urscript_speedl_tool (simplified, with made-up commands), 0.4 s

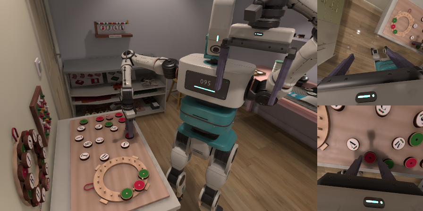R -152 694 891, 0 100 0, -39 0 92, 60. L 238 209 456, 0 100 0, -82 0 57, 128. Base. Camera 745, 2 49 87, 100 -4 0

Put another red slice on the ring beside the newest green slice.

right: speedl(in_tool([0.000, 0.000, 0.046, 0.00, 0.00, 0.00]), a=5)
right: rq_move(135)
left: speedl(in_tool([0.000, 0.000, 0.000, 0.00, 0.00, 0.00]), a=5)
left: rq_move(0)
set_base([0.000, 0.000, 0.000])
